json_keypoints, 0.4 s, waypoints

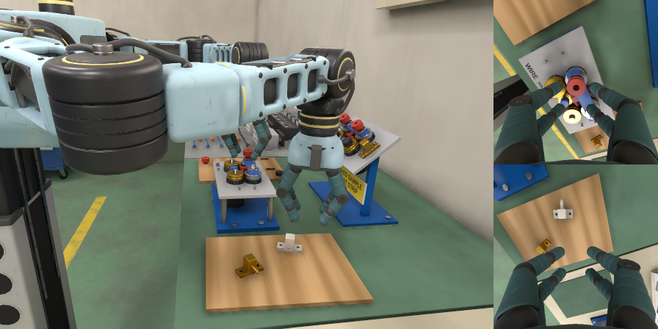R 496 -290 136, 1 1 -100, 94 -35 0, 31, tips 19 -23 131, 19 24 131, -19 23 131, -19 -23 131. L 438 14 141, 0 0 -100, 91 -42 0, 37, tips 19 27 131, 19 -27 131, -19 -25 131, -19 25 131. Base. Camera 308 -759 392, 16 93 -34, 99 -16 3
{"right": {"points": [495.4, -290.5, 255.8, 472.5, -280.9, 135.7, 519.9, -298.7, 135.9], "thumb": [18.5, -23.1, 131.2], "index": [18.6, 23.8, 131.4], "middle": [-18.6, 22.9, 131.0], "ring": [-18.6, -23.2, 131.4]}, "left": {"points": [437.9, 14.1, 261.3, 463.5, 1.8, 141.2, 411.6, 26.0, 141.4], "thumb": [18.6, 26.6, 131.3], "index": [18.6, -26.8, 131.4], "middle": [-18.6, -24.7, 130.8], "ring": [-18.6, 24.5, 130.5]}, "base": [0.0, 0.0, 0.000]}

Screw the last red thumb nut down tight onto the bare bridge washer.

{"right": {"points": [495.3, -290.7, 255.7, 472.5, -281.1, 135.6, 519.8, -298.9, 135.9], "thumb": [18.4, -23.8, 131.3], "index": [18.6, 24.2, 132.1], "middle": [-18.6, 22.9, 130.9], "ring": [-18.6, -23.3, 131.3]}, "left": {"points": [427.3, 58.4, 289.7, 456.5, 54.2, 169.6, 397.3, 62.3, 169.8], "thumb": [18.7, 27.9, 131.2], "index": [18.6, -28.1, 131.2], "middle": [-18.6, -27.7, 131.2], "ring": [-18.6, 26.5, 130.8]}, "base": [-0.1, -0.1, 0.000]}
